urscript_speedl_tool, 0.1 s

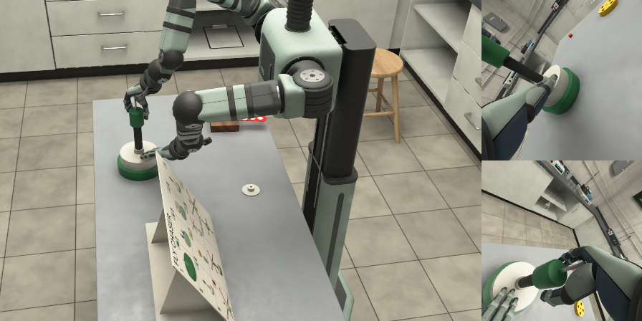R -273 1080 1618, 2 100 0, -78 1 63, 55, tips 13 5 105, 20 73 105, 5 73 105, -8 34 55. L -181 1245 1549, -6 100 4, 81 7 -58, 25, tips 47 -87 62, 23 -120 82, 3 -129 85, -15 -122 82. Base. Camera 1292, 2 61 79, 100 -4 0

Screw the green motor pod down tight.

speedl(in_tool([0.009, 0.014, 0.001, -0.02, -0.03, -1.82]), a=5) # right
rq_move(79) # right
set_thumb([0.000, 0.000, 0.000]) # right
set_index([0.000, 0.000, 0.000]) # right
set_middle([0.000, 0.000, 0.000]) # right
set_ring([0.000, 0.000, 0.000]) # right
speedl(in_tool([0.000, 0.000, 0.000, 0.00, 0.00, 0.00]), a=5) # left
rq_move(223) # left
set_thumb([0.000, 0.000, 0.000]) # left
set_index([0.000, 0.000, 0.000]) # left
set_middle([0.000, 0.000, 0.000]) # left
set_ring([0.000, 0.000, 0.000]) # left
set_base([0.000, 0.000, 0.00])
